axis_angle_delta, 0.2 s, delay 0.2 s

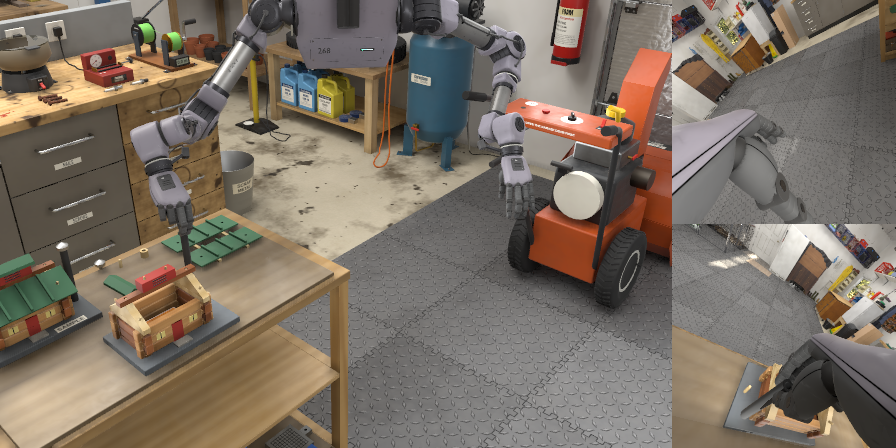R 564 -432 960, 5 3 -100, 87 48 6, 7, tips 15 37 123, 22 59 125, 5 59 124, -12 43 55, -28 40 51. L 303 444 849, 0 0 -100, -100 0 0, 96, tips 15 12 123, 26 -105 124, 5 -106 125, -16 -106 122, -40 -102 103. Base. Camera 1980 -159 1755, -87 6 -49, 7 100 -1

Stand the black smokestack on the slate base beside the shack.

right position: 3.9 4.4 -0.3; rotation: 0.05 -0.16 -0.99 5.3; gripper: 0.0; thumb: 0.5 3.3 -1.8; index: -0.2 -2.0 -0.9; middle: 0.0 -1.6 -0.9; ring: 0.0 0.0 0.0; little: 0.0 0.0 0.0
left position: 0.0 0.0 0.0; rotation: -1.00 -0.01 -0.05 0.1
base: 0.0 0.0 0.0
